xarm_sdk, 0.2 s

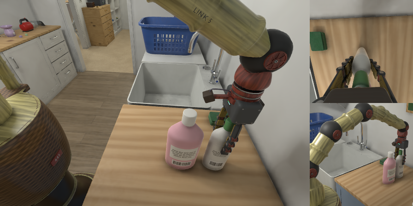R 800 26 140, 1 0 -100, 0 -100 0, 52. Camera 613 -274 522, -7 77 -64, 100 9 1
arm.set_servo_cartesian([800.1, 26.3, 140.3, 179.8, -0.8, 0.2])
arm.set_gripper_position(334)

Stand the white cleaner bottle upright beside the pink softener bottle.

arm.set_servo_cartesian([800.1, 26.8, 138.7, 179.8, -0.7, 0.2])
arm.set_gripper_position(490)
